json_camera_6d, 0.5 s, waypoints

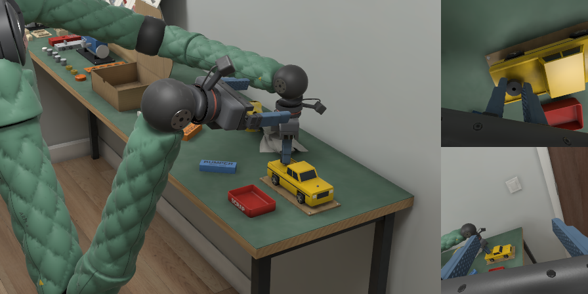R 75 -84 1322, 77 -8 63, 57 53 -63, 110. L 173 24 1941, -2 90 43, -1 43 -90, 23. Base. Camera 935, 0 -90 -43
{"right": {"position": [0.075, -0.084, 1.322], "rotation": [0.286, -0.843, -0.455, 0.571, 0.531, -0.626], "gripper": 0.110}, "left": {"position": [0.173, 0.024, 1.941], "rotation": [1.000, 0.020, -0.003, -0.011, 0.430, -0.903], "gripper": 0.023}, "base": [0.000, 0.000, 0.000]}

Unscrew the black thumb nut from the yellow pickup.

{"right": {"position": [0.076, -0.084, 1.322], "rotation": [0.285, -0.844, -0.455, 0.571, 0.530, -0.626], "gripper": 0.110}, "left": {"position": [0.176, 0.019, 1.940], "rotation": [0.975, -0.097, 0.198, 0.221, 0.422, -0.879], "gripper": 0.012}, "base": [0.000, 0.000, 0.000]}
